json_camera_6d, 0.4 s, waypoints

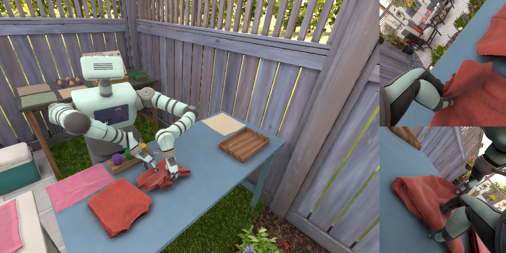R -210 232 1015, 14 89 44, 86 12 -50, 48, tips 13 9 104, 17 70 105, 3 70 105. L -90 252 920, -11 79 60, -58 -54 61, 4, tips 13 -21 104, 18 -38 104, 3 -38 105. Base. Camera 775, 4 -85 -53
{"right": {"position": [-0.210, 0.232, 1.015], "rotation": [0.500, -0.443, 0.744, 0.856, 0.118, -0.504], "gripper": 0.048, "thumb": [0.013, 0.009, 0.104], "index": [0.017, 0.070, 0.105], "middle": [0.003, 0.070, 0.105]}, "left": {"position": [-0.090, 0.252, 0.920], "rotation": [-0.809, 0.280, -0.517, -0.578, -0.540, 0.611], "gripper": 0.004, "thumb": [0.013, -0.021, 0.104], "index": [0.018, -0.038, 0.104], "middle": [0.003, -0.038, 0.105]}, "base": [0.000, 0.000, 0.000]}

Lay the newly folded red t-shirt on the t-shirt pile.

{"right": {"position": [-0.210, 0.239, 1.022], "rotation": [0.431, -0.464, 0.774, 0.891, 0.086, -0.445], "gripper": 0.048, "thumb": [0.013, 0.009, 0.104], "index": [0.017, 0.070, 0.105], "middle": [0.003, 0.071, 0.105]}, "left": {"position": [-0.090, 0.252, 0.920], "rotation": [-0.809, 0.280, -0.517, -0.578, -0.542, 0.610], "gripper": 0.000, "thumb": [0.016, -0.053, 0.091], "index": [0.015, -0.021, 0.094], "middle": [0.005, -0.028, 0.099]}, "base": [0.000, 0.000, 0.000]}
